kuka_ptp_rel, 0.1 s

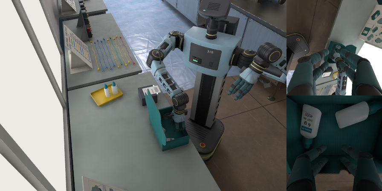R joints 93 0 -109 68 -82 75 13, 502 41 832, 4 -2 -100, -60 -80 0, 35, tips 19 -26 131, 19 25 131, -19 25 131, -19 -25 131. L joints 91 77 -47 117 -73 100 31, 417 282 1146, 40 -27 -88, 87 -19 46, 26, tips 19 21 131, 19 -21 131, -19 -21 131, -19 20 131. Torso joints 636. Base. Camera 1206 387 1820, -56 -47 -68, -59 80 -6

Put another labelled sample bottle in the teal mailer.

R: PTP_REL {A1 3.94, A2 0.76, A3 -0.51, A4 5.44, A5 -1.72, A6 1.57, A7 7.41}
R: GRIP(36.4)
L: PTP_REL {A1 0.01, A2 -0.07, A3 -0.01, A4 -0.03, A5 -0.03, A6 0.02, A7 0.03}
L: GRIP(25.7)
